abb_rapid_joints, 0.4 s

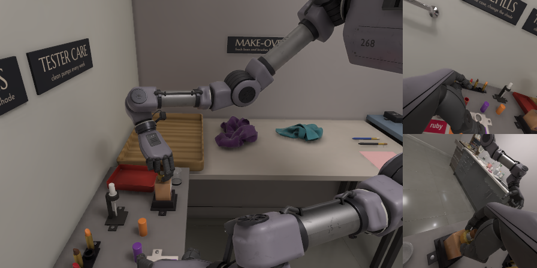R joints 39 12 53 45 -105 -106, 537 -297 115, 0 0 -100, -25 97 0, 28, tips 16 25 124, 22 68 125, 5 68 125, -12 43 56, -28 40 51. L joints 28 -6 64 51 -59 -1, 623 26 147, -11 -81 -58, -99 14 0, 54, tips 15 0 124, 25 -93 126, 5 -43 74, -11 -40 66, -27 -38 59. Torso joints 639. Base. Camera 710 364 574, -38 -82 -43, -91 41 2
T_ROB_R: MoveAbsJ [39.3,12.5,52.9,44.9,-105.4,-106.3], vmax, fine, tool0;
T_ROB_R: g_MoveTo 27.8;
T_ROB_R: Set_thumb [15.8,24.8,123.9];
T_ROB_R: Set_index [22.3,67.6,125.4];
T_ROB_R: Set_middle [5.0,67.7,125.1];
T_ROB_R: Set_ring [-11.8,42.7,55.7];
T_ROB_R: Set_little [-27.8,40.3,51.1];
T_ROB_L: MoveAbsJ [28.4,-5.8,64.0,50.7,-58.8,-1.3], vmax, fine, tool0;
T_ROB_L: g_MoveTo 53.6;
T_ROB_L: Set_thumb [14.7,0.3,124.3];
T_ROB_L: Set_index [24.7,-93.0,125.6];
T_ROB_L: Set_middle [5.0,-43.4,74.3];
T_ROB_L: Set_ring [-11.3,-39.8,65.9];
T_ROB_L: Set_little [-27.0,-37.5,59.1];
Set_torso [639.4];
Set_base [0.0,0.0,0.0];

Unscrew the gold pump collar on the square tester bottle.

T_ROB_R: MoveAbsJ [20.8,16.0,81.6,47.0,-84.1,-59.1], vmax, fine, tool0;
T_ROB_R: g_MoveTo 33.9;
T_ROB_R: Set_thumb [14.8,22.5,124.0];
T_ROB_R: Set_index [22.5,71.1,125.4];
T_ROB_R: Set_middle [5.0,71.8,125.1];
T_ROB_R: Set_ring [-11.6,40.4,64.9];
T_ROB_R: Set_little [-27.6,38.4,58.2];
T_ROB_L: MoveAbsJ [28.4,-5.8,64.0,50.7,-58.8,-1.4], vmax, fine, tool0;
T_ROB_L: Set_thumb [14.9,0.3,124.3];
T_ROB_L: Set_index [25.1,-93.2,125.6];
T_ROB_L: Set_middle [5.0,-43.4,74.5];
T_ROB_L: Set_ring [-11.3,-39.7,66.0];
T_ROB_L: Set_little [-27.4,-37.7,58.9];
